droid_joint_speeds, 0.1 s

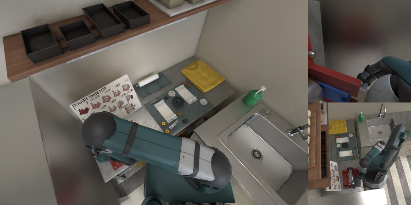R joints -77 64 125 -72 -68, 195 482 149, 68 48 -56, -58 82 0, 40, tips 15 19 124, 24 74 126, 6 74 125. Torso joints 884. Base. Camera 9 174 971, 53 1 -85, 1 -100 0

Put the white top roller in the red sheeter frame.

[-0.01, -0.59, 0.34, 0.25, 0.00, 0.58, 0.000, 0.000, 0.000, 0.000, 0.000, 0.000, 0.000, 0.000, 0.000, 0.000, 0.000, 0.000, 0.00]
